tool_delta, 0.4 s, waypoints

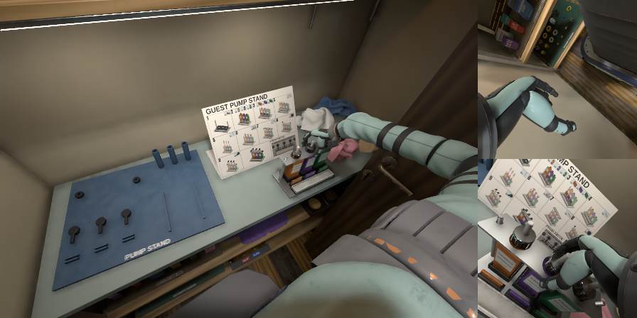R 288 522 532, -12 99 -5, -46 -1 89, 48, tips 13 8 105, 20 68 106, 5 68 105. L -289 872 -235, 5 85 -53, 41 -50 -76, 39, tips 13 -4 104, 12 -75 105, 6 -36 62. Base. Head -31 46. Camera 1483, 1 74 67, 100 -2 0

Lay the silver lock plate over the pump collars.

R500499500500500499507t500497500i500504500m500504500 L500500500500500500501i500500500m500500500 B500500500
